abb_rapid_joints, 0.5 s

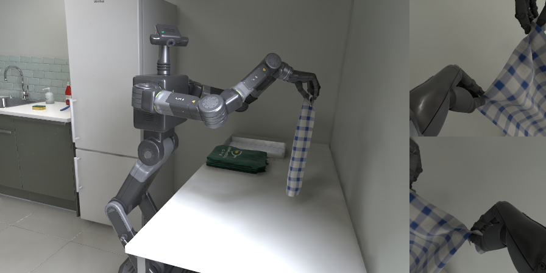R joints 85 15 -50 75 38 -68 31, 672 -29 1308, 46 16 -87, 83 27 49, 0, tips 15 36 125, 21 50 126, 3 51 127, -13 47 121, -27 49 109. L joints 74 28 -33 79 51 -67 6, 670 176 1280, 44 -19 -88, -81 35 -48, 0, tips 14 -36 126, 21 -50 125, 3 -51 126, -12 -47 121, -28 -49 109. Torso joints 392. Base. Camera 629 -1311 1450, -29 92 -26, 95 31 4
T_ROB_R: MoveAbsJ [85.0,14.6,-49.9,75.1,38.1,-67.7,30.5], vmax, fine, tool0;
T_ROB_R: g_MoveTo 0.0;
T_ROB_R: Set_thumb [15.2,35.9,124.8];
T_ROB_R: Set_index [21.2,50.2,125.6];
T_ROB_R: Set_middle [3.1,51.0,126.5];
T_ROB_R: Set_ring [-12.6,46.6,121.2];
T_ROB_R: Set_little [-27.2,49.1,109.1];
T_ROB_L: MoveAbsJ [73.6,27.8,-32.7,79.5,50.6,-67.4,6.3], vmax, fine, tool0;
T_ROB_L: g_MoveTo 0.0;
T_ROB_L: Set_thumb [14.2,-36.3,125.6];
T_ROB_L: Set_index [21.4,-49.5,125.4];
T_ROB_L: Set_middle [3.2,-50.8,126.2];
T_ROB_L: Set_ring [-12.4,-47.3,121.5];
T_ROB_L: Set_little [-27.6,-49.0,109.1];
Set_torso [391.8];
Set_base [0.0,0.0,0.0];

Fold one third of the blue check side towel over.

T_ROB_R: MoveAbsJ [87.7,10.5,-55.4,73.0,23.5,-79.6,48.4], vmax, fine, tool0;
T_ROB_R: Set_thumb [17.1,56.7,117.1];
T_ROB_R: Set_index [19.8,38.6,120.9];
T_ROB_R: Set_middle [4.3,43.6,122.7];
T_ROB_R: Set_ring [-12.6,46.4,121.1];
T_ROB_R: Set_little [-27.1,49.9,109.1];
T_ROB_L: MoveAbsJ [74.4,25.7,-32.8,75.5,54.3,-65.8,0.9], vmax, fine, tool0;
T_ROB_L: Set_thumb [17.2,-59.7,116.8];
T_ROB_L: Set_index [19.8,-38.4,120.9];
T_ROB_L: Set_middle [4.1,-44.6,123.1];
T_ROB_L: Set_ring [-12.3,-47.4,121.1];
T_ROB_L: Set_little [-27.7,-49.7,109.1];
Set_base [0.0,-0.1,0.0];
